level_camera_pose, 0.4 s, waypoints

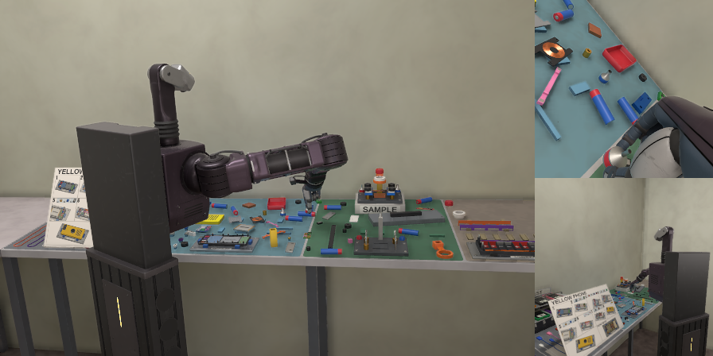R 109 593 1767, -1 100 1, -10 -1 100, 9, tips 13 24 104, 13 53 105, 6 37 55, -8 35 49, -18 35 44. Base. Camera 669, -1 26 97, 100 5 0
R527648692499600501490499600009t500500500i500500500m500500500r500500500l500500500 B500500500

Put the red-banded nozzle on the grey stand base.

R544650677499600501489499599000t500506499i501496499l500500501
